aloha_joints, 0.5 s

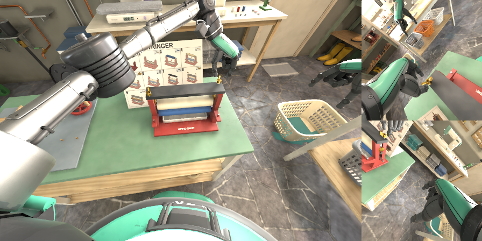R joints 66 93 -57 104 100 -57 -12, 469 -420 254, 0 1 -100, 93 38 0, 60, tips 15 -5 124, 16 97 125, 6 44 74, -10 40 66, -21 39 60. L joints 89 -2 -72 39 106 -79 -61, 562 -101 238, -3 -1 -100, 15 99 -1, 14, tips 15 -26 124, 15 -68 125, 6 -43 74, -10 -40 66, -21 -39 59. Torso joints 282. Base. Head 6 50. Camera 113 8 546, 57 7 -82, 11 -99 -1
[1.559, -0.031, -1.265, 0.678, 1.849, -1.376, -1.064, 0.14, 0.015, -0.026, 0.124, 0.015, -0.068, 0.125, 0.006, -0.043, 0.074, -0.010, -0.040, 0.066, -0.021, -0.039, 0.059, 1.145, 1.620, -0.999, 1.821, 1.748, -0.989, -0.210, 0.62, 0.015, -0.005, 0.124, 0.016, 0.097, 0.125, 0.006, 0.044, 0.074, -0.010, 0.040, 0.066, -0.021, 0.039, 0.060, 0.282, 0.000, 0.000, 0.000, 0.106, 0.871]

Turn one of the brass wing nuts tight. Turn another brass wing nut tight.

[1.631, 0.252, -1.241, 1.034, 1.944, -1.496, -0.982, 0.13, 0.015, -0.027, 0.124, 0.015, -0.067, 0.125, 0.006, -0.043, 0.074, -0.010, -0.040, 0.066, -0.021, -0.039, 0.059, 1.215, 1.302, -0.940, 1.855, 1.590, -1.152, -0.106, 0.27, 0.015, 0.020, 0.124, 0.016, 0.073, 0.125, 0.006, 0.044, 0.075, -0.010, 0.040, 0.067, -0.021, 0.039, 0.060, 0.281, 0.000, 0.000, 0.000, 0.106, 0.871]
